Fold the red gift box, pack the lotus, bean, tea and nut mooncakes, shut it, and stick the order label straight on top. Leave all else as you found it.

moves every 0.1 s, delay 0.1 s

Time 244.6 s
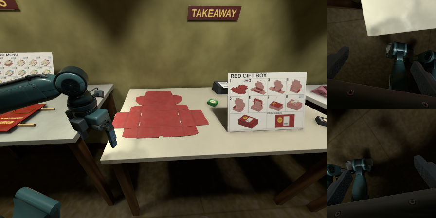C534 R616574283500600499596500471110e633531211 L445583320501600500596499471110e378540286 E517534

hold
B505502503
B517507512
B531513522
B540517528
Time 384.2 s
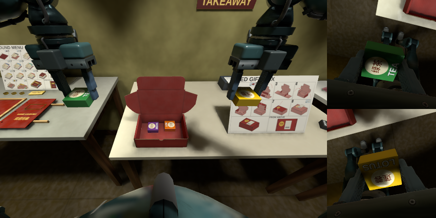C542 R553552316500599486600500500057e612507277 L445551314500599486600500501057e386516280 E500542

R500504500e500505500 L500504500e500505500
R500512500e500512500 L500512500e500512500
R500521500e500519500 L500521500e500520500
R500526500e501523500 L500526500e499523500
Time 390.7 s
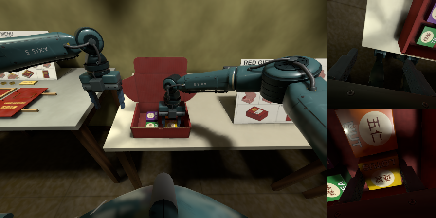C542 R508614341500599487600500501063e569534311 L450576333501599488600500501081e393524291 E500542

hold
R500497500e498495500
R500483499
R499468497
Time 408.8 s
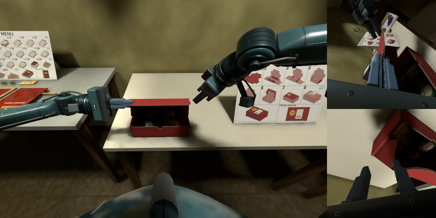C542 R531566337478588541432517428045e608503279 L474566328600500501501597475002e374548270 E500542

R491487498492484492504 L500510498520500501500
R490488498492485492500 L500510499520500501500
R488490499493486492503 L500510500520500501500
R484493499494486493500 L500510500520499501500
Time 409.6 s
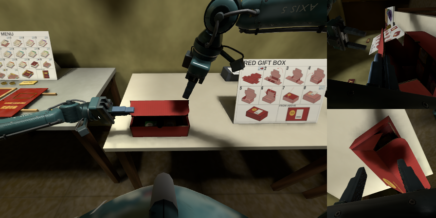C542 R517560336485598515469510405060e591499291 L474574327600499501500595532002e375554270 E500542

R469504501496491495504 L500509503519500501500
R469504501495491496500 L500509503519499502500
R470504501495491496504 L500509504520499502500
R470504501496492496500e464502511 L500509505520499501500
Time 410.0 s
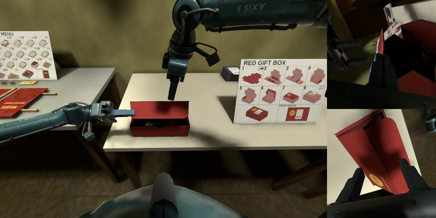C542 R504562337491599507483505402068e576501298 L474578328600499501500582557002e376557270 E500542

R469504501496492496504 L500508505519500501500
R470504501496491495500 L500507505519499502500
R470504501496491495504 L500507506520499502500
R470504501496491496500 L500507506520499502500
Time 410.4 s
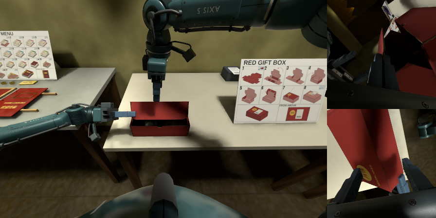C542 R491563337497600500495500400075e559503302 L474580330600499501500563578002e377560271 E500542

R476503501497493497500 L500506505515500502500
L500503503508499501500e501499502
R498500500 L500502501502499501500
R501500500500500500500
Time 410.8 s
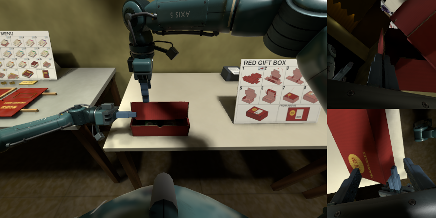C542 R485564337500600497502497400075e551505303 L474582332600499502499551586002e378561272 E500542

hold
hold
R500516500 L500501499495500501500
R500531499501501500500 L499501498490500501500
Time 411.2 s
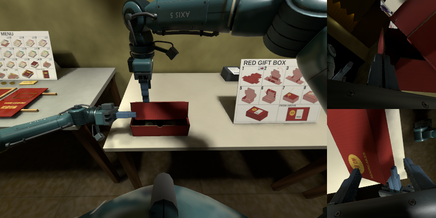C542 R485566337500600497502497400075e551506303 L474582331600499501500554584002e378561272 E500542

R499535498 L499502497488500501500
R499528498501500500494 L499502497487500501510
R500516499 L499500497485500501507
R500506500 L500497496484500501513
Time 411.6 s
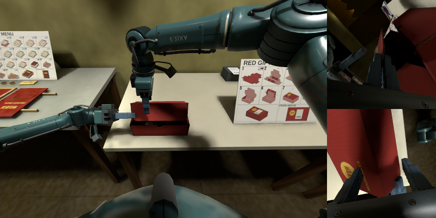C542 R485578336500600498502498400070e552510305 L474582330600499501500567574009e378560272 E500542

R500501500 L500495495483499500500
L499495496483499500516
L496495496483500500500
L491495496487500500500
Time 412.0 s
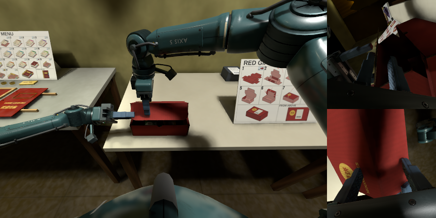C542 R485578336500600498502498400069e552510305 L473580328600500502499585553025e376557270 E500542

L481497499
L473500503500501502500
L473503509505501504500
L480505514509501506497
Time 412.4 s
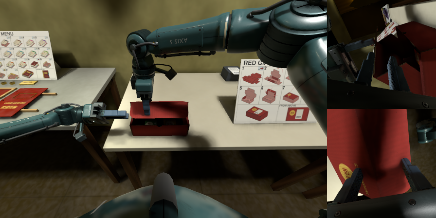C542 R485578336500600498502498400070e552510305 L464580329600503501497586551025e374555267 E500542

L487507519513501508500
L491508523515501509494e506496513
L492509525515501509500
L491510526515501510497
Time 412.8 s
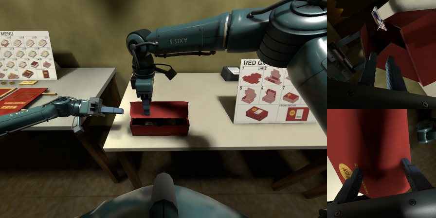C542 R485578336500600498502498400070e552510305 L459583339599515501488573567018e376554272 E500542

L492510525516501510500
L492510526516501510497
L494511526516501510500
L495511527516501510500
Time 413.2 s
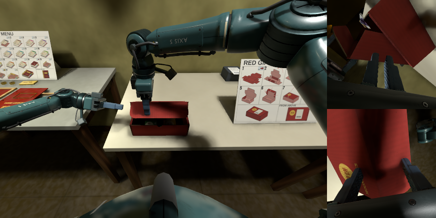C542 R485578336500600498502498400070e552510305 L456588349596528505480553582012e380554278 E500542

L498512528516501510500
L500512529515500510496
L502513530515500510500
L503514530516501510500
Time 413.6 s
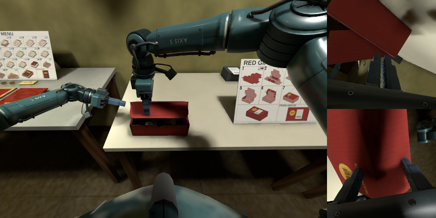C542 R485578336500600498502498400070e552510305 L456593362591540511475530592006e386555285 E500542

L505515530516501511500e517499517
L508515529515501510495
L514516526513500508500
L522520521509500506500
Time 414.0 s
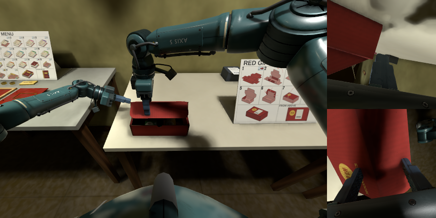C542 R485578336500600498502498400070e552510305 L459599374585548520475506597000e394556292 E500542

L529521513505500504500
L534520505
L527515496
L516507491
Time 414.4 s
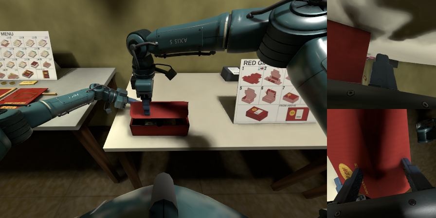C542 R485578336500600498501498400070e552510305 L472607377584550522475500597000e401560296 E500542

L506503492
hold
L501501498500500500500
hold
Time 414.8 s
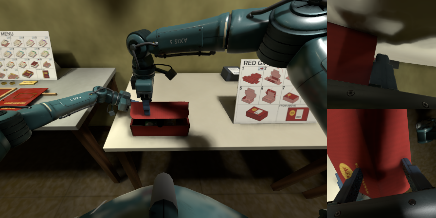C542 R485578336500600498502498400070e552510305 L473608375584550522474500597000e400560296 E500542

hold
R500502502508501500500
R500505504515501500491e504484492
R500506505518501501500e503481491
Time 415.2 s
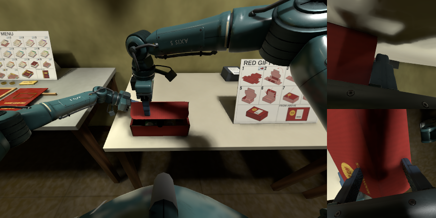C542 R485579337500600508501508400068e553507304 L473608375584550522474500597000e400560296 E500542

R500506506518500501485
R500505506517500500500
R500505505516500500493
R500504506515500500500
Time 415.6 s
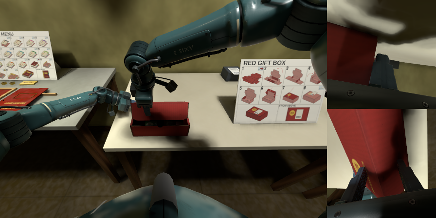C542 R485581339500595533500533405048e552501300 L473608375584550522474500597000e400560296 E500542

R500503507513500500492
R500502508512500500500
R500502507511500500492
R499503507512500500500
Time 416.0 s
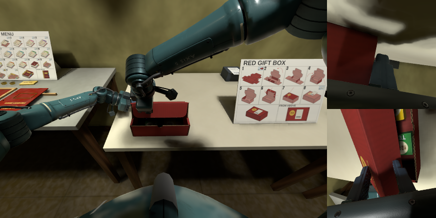C542 R485582341499587549501549413034e550497298 L473608375584550522474500597000e400560296 E500542

R499505505512501500492
R500508502514501499500
R500514497514500499500e482502497
R499516496513500500500e486510504
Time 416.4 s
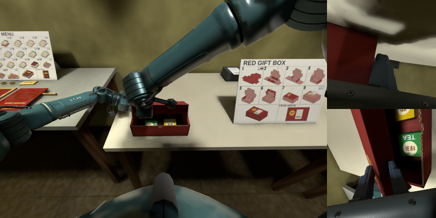C542 R485584341500576565501565424027e543495295 L473608375584550522474500597000e400560296 E500542

R500516496512500500503e491517510
R499516496510500500500e494521513
R499514496507501500500e497521512
R499510498504501501500e498514508
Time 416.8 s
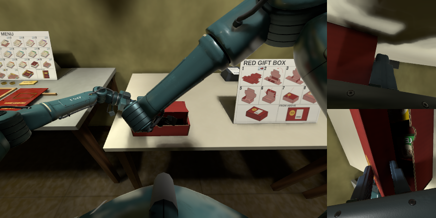C542 R485590339500565576501576435031e541502299 L473608375584550522474500597000e400560296 E500542

Re500507504
R499502501500500500500
hold
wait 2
R500502499493500500505
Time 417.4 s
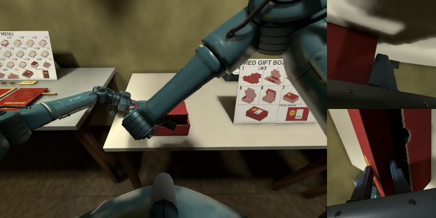C542 R485591338499564577500577436031e540504300 L473608375584550522474500597000e400560296 E500542

R500503498487500500511
R500502498485500500500
R500502497485499500504
R500503496485499500500
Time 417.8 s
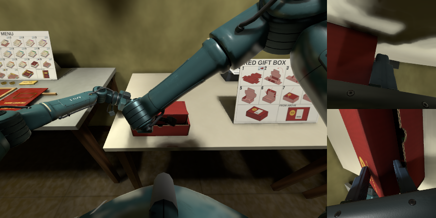C542 R485591337499576565501565424046e547504301 L473608375584550522474500597000e400560296 E500542

R500503497486500500503 L498499500
R501504497486500500500 L487492502
R501505496486500500504 L475484503
R501507495486500499500 L468475499
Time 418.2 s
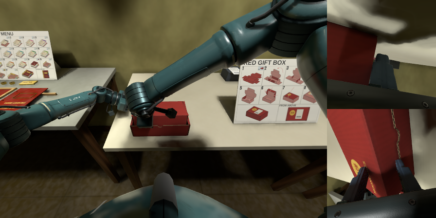C542 R485592335499588548501548412054e551506303 L470606375584550522474500597000e397559294 E500542

R500508495485500499506 L468471491e476481485
R500510494483500500500 L471471486
R501511493483500500500 L478476486
R501508495488500500500 L488487491
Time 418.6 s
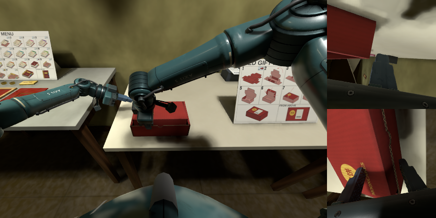C542 R485595333499596528501528404061e554512306 L457594371584550522474500597000e388552288 E500542

R500504497 L495495496
hold
hold
R500504499
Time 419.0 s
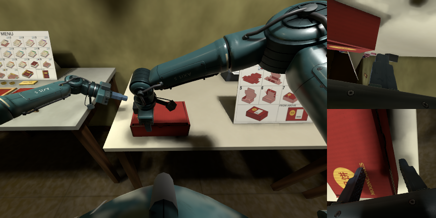C542 R485597332499598521501521402061e554514307 L455592369584550522474500597000e387551287 E500542

R500507499
R500509499
R500508499
R500506499
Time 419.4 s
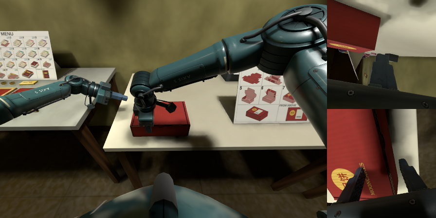C542 R485599332499598521501521402061e554515307 L455592369584550522474500597000e387551287 E500542

hold
hold
hold
R500492500 L498492498495495496500
R500484499 L496484497490491493500
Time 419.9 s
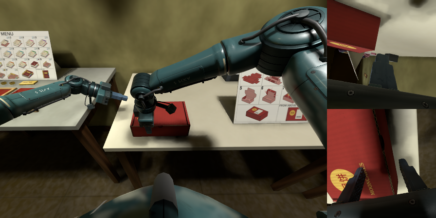C542 R485600332499598521502521402060e554515307 L455592369584550522474501596000e386551286 E500542

R500478500 L494479496488489492500
R501479500e502487495 L495481495487488491500
R503480500500501500500 L494482496487488491500
R505482499499503500500 L492483496487489491510
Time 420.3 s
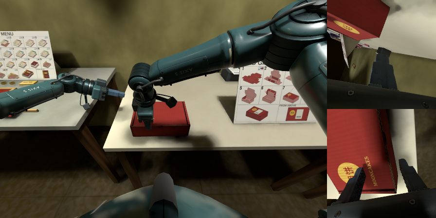C542 R486591332499598521501521402060e555510305 L453584367585544528459522589000e381548281 E500542

R509485498499504501500 L491484497487489491506
R512488497499506502496 L490485497487488491506
R517491495499508503500 L490486498488488492500
R520493495499509503496 L488488498488489492506
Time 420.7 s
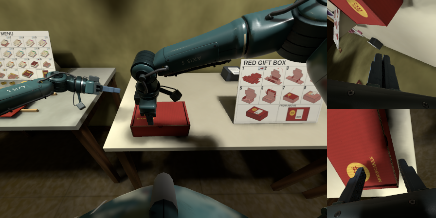C542 R490585331499598520494520402056e561507304 L449577366585539535449544574005e378545276 E500542

R523495495499510504500 L487489498487489491500
R524496494499511504495 L486490499487488491504
R525496494499511504500 L486490499487488492500
R525496494498511503495 L486489498488489492500
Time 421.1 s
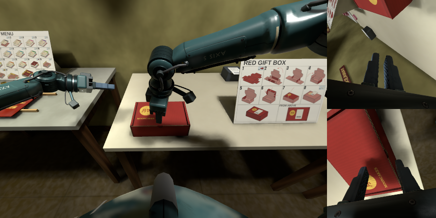C542 R500583328496598519478518404047e573505301 L444572365583536542445563555011e374543271 E500542

R525496494498511503500 L486489498488489491500
R524497494498511504495 L486490499487488491505
R524497494499511504500e526496488 L487490499487488492500
R525496494499511504496e526496486 L487490498487489492503
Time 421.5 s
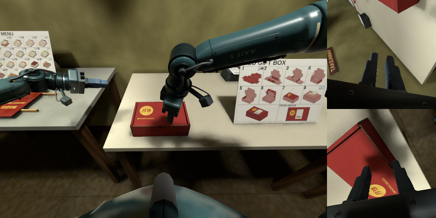C542 R510581326494598517462514409037e584504297 L438568365580535549446578532016e372541265 E500542

R525496494498511504500e526498486 L486489498487489491500
R525497494498511503495 L486490498487488491503
R525496495499511503500 L486490499488488492500
R525496495499510504495 L486491498488489492503
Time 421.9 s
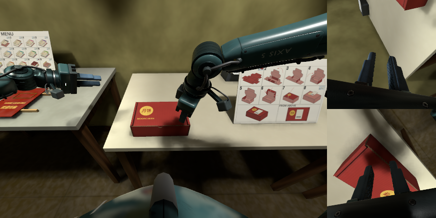C542 R521580323491598517446509416028e595503290 L432564364575535556453588507022e370539261 E500542

R525496494498511504500 L486490498487489491500
R525497494498511503495 L486490498487488491503
R524496494499511503500 L485490498487488492500
R524496494499511504496 L486490498487489492500
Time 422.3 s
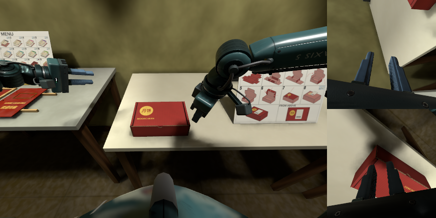C542 R531578321488598516433505425018e606506283 L426560363569538562465592483028e369537256 E500542

R525496494498511504500 L486490498487488491500
R525497495498511504495 L486491498488488491505
R525496495499511503500e521507477 L486491498487488491500
R525496495499511503492e519508476 L486491497487489491503
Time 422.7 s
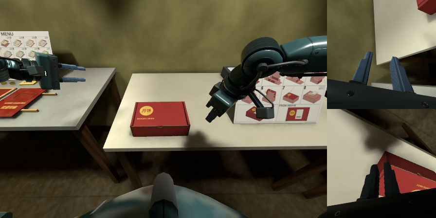C542 R542576319485597517422499437009e616510273 L420556362563541566481590461033e368535253 E500542

R525496494498511504500e519511475 L486490497487488491500e498494494
R523497494498510504500 L487491498488489492500
R515498496499506502500 L492494499493493495500
hold
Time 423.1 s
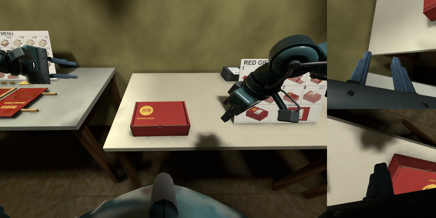C542 R551574316482597517414493450000e623514264 L414552361557546567499583444036e367533251 E500542

L499501500499500500500
hold
L501499500
R500499500
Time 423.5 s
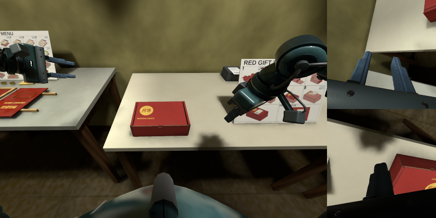C542 R552574316483597517413493450000e623514264 L414552361557547567500582442036e367533251 E500542

R500495500e500495500 L500495500e500495500
R500487500e500487500 L500487500e500487500
R500479500e500480500 L500479500e500480500
R500474500e500477500 L500474500e500477500
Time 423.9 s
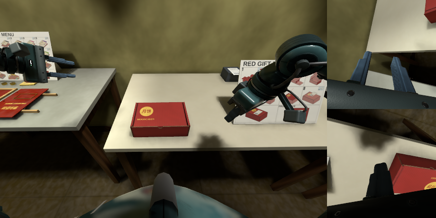C542 R552574316483597517414493450000e623513264 L414551361557547567500582443036e367532251 E500542

R500474500e500476500 L500474500e500476500
R500475501e500476500 L500475500e500476500
R500478501e500477500 L500479500e500477500
R500485500e500480501 L500485500e500480499
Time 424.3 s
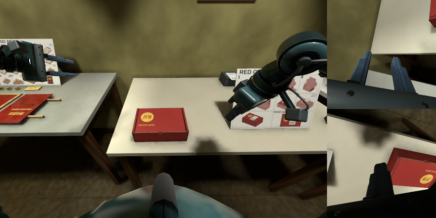C542 R552573316483597517414493450000e623513264 L414550361557547567500582443036e367532251 E500542

R500493500 L500493500e500488500
R500499500
hold
hold
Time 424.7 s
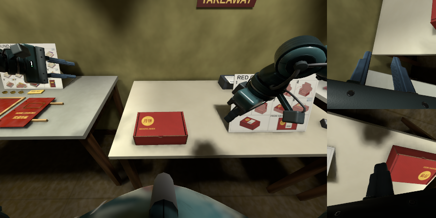C542 R552575316483597517414493450000e623514265 L414552361557547567500582442036e367533251 E500542

hold
hold
B503498494
B508494484
B514489472
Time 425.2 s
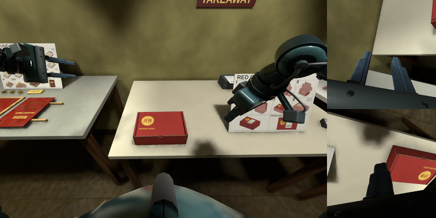C542 R552574316483597517413494450000e625514264 L414552361557547567500582443036e369533253 E500542

B519484462
B524479451
B528475442
B531473435
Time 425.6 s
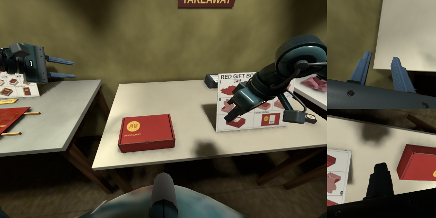C542 R552574316483597517413493450000e626514263 L414552361557547567500582443036e370533256 E500542

B534470429
B536468424
B538466421
B538466420
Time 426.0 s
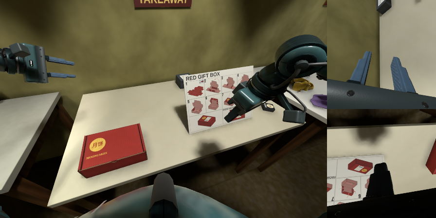C542 R552574316483597517414493450000e627514263 L414552361557547567500582442036e370533257 E500542

B538466420
B536467423
B534469428
B532471433
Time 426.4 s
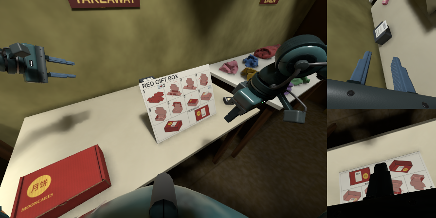C542 R552574316482597517414493450000e626514263 L414552361557547567500582442036e370533256 E500542

B529475440
B525478448
B520483458
B515487468
